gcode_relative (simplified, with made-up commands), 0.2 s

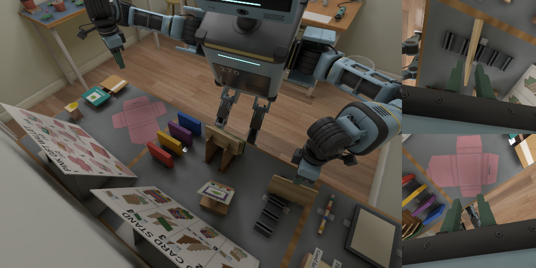R 382 -409 299, 0 0 -100, -52 -85 0, 28. L 493 330 167, 0 -1 -100, 100 -1 0, 22. Base. Camera 890 211 785, -54 -29 -79, -44 90 -3

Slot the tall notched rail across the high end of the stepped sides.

T2 G91 G1 X2.9 Y16.4 Z-2.4 A-0.3 B0.2 C0.8 S22.1
